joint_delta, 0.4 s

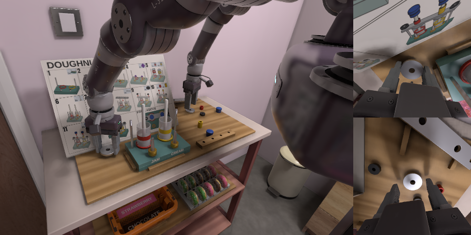R joints 25 80 11 60 1 29 -27, 495 -388 56, 0 1 -100, 3 -100 -1, 62. L joints -13 94 12 28 0 46 -49, 570 67 36, 0 0 -100, -89 -46 0, 49. Torso joints 889. Base. Camera 148 371 438, 42 -76 -49, -85 -52 7

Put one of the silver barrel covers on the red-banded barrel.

R500498501503500498500500 L484274614656498458521491 B500500500
